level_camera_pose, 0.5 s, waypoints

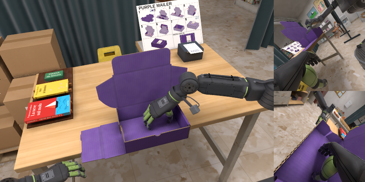R 53 644 545, -4 99 10, -97 -1 -26, 71, tips 13 4 124, 22 91 125, 4 89 125, -13 89 122, -28 91 109. L -282 743 358, 40 88 25, -75 47 -46, 62, tips 15 -8 125, 21 -85 126, 4 -85 126, -13 -86 122, -28 -88 109. Base. Camera 1461, -4 64 76, 100 6 0
R513661386496599510403499474071t500500500i500500500m500500500r500500500l500500500 L430686340540588525425547454062t500500500i500500500m500500500r500500500l500500500 B500500500

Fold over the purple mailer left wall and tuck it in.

R514664387497599510403500475069t503502500i499498501 L444684344545585526426552457062
